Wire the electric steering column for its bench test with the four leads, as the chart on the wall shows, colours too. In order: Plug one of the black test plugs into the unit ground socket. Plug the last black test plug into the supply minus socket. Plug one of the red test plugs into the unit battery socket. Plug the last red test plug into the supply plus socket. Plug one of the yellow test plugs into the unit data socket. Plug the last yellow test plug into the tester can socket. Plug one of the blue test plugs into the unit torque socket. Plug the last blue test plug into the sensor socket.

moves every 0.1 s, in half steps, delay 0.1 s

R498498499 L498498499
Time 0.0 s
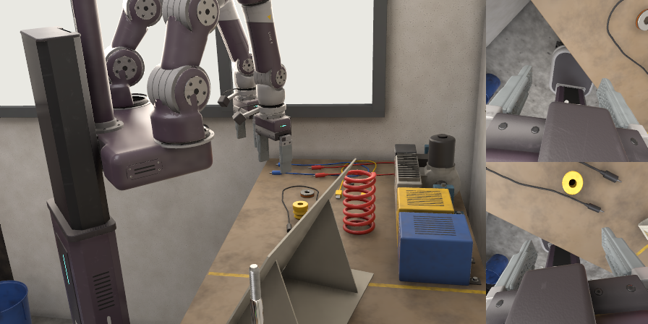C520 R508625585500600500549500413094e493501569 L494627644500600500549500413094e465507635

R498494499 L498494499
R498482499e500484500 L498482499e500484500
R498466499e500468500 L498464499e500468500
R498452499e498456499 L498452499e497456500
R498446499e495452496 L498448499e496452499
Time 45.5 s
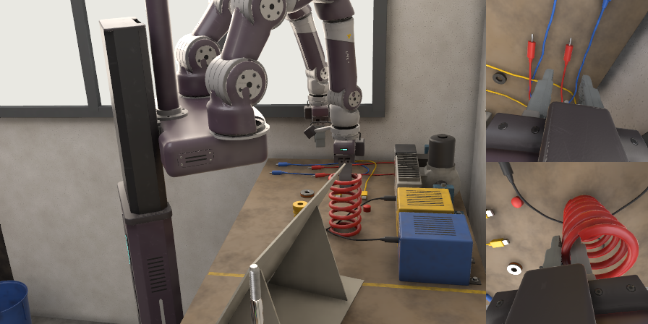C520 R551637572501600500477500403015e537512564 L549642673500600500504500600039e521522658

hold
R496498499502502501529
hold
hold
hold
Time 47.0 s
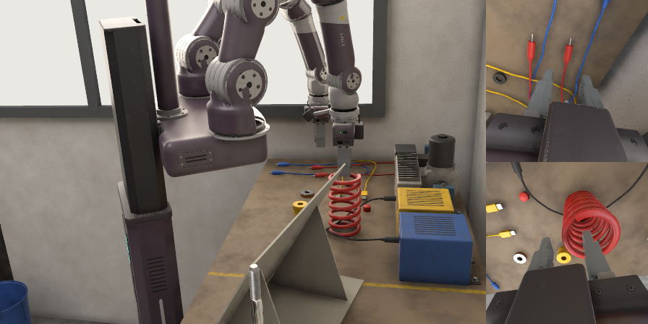C520 R550625572500600501476501403044e530502560 L549642672500600500504500600039e521522658

R498490499499500502500
hold
hold
L493522499
L488546498500498500500
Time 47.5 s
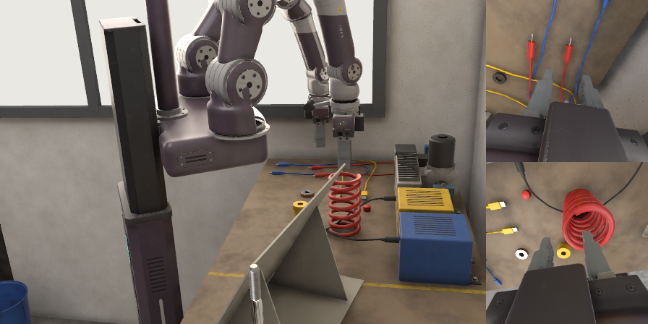C520 R551622572500600500476500403044e528499559 L549642673500600500504500600039e521522658

L488556498
Re500500500 L490556500e519544515
L492548501
L494540501
L497536498
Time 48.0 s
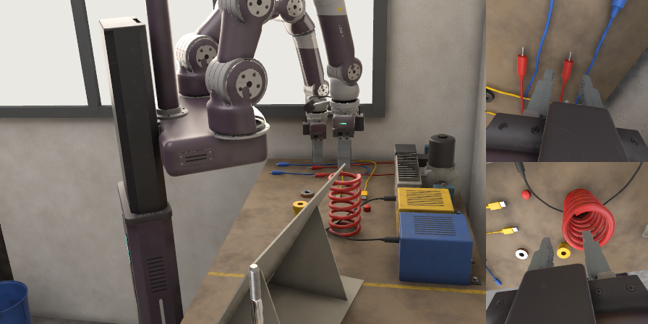C520 R551621572500600500476500403044e528499559 L547656673499600500503500600039e525533661

L498530499
L498518499
hold
hold
hold
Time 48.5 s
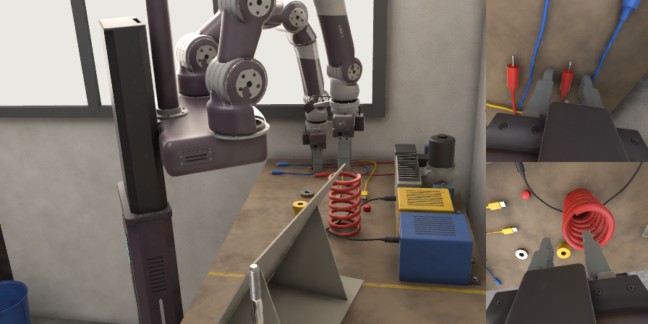C520 R551622572500600500476500403044e528499559 L547663673499600500503500600039e526540662

hold
L498498499500500500462
hold
hold
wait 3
R498498524500470500494 L498488499
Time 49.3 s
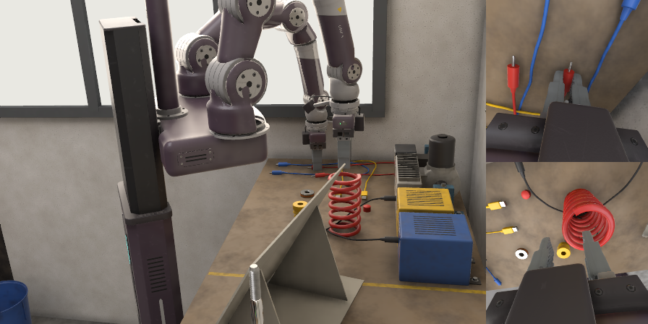C520 R551622572500600500476500403044e528499559 L547663673499600500503500600013e526539662

R499498553500438500500 L498476499
R496498569500420500500 L498468499
R497498577501410498500 L497464500
R498498580501406498500 L493462499
R496498582500406500500 L486462502
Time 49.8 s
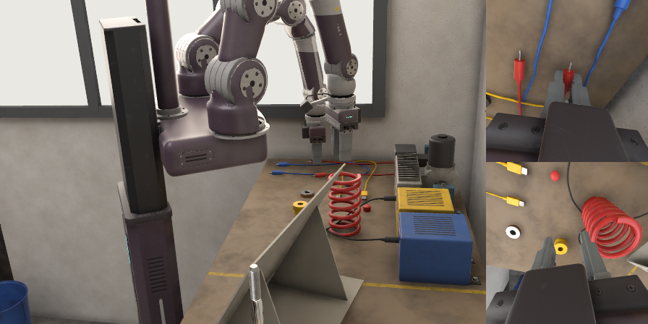C520 R551621586500600500532500405038e526501567 L547657673500600500503500600013e525534661

R496498582502404501500 L475466503
R496498582502404501500 L463472504
R498498583503404500500 L457478506
R498498583503404500500 L453482508
R498498583501404498500 L453484508500500500500
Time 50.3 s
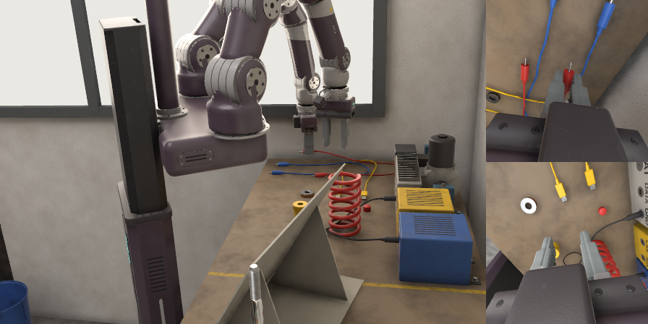C520 R550622609500600499594500466038e525506579 L539648674500600500504500600013e520525662

R496500582501404498500 L451484507
R496506582502402501500 L451484507
R496514582502402501500 L452484505
R499532581503404500500 L452486505
R499548578503408500500 L454486507
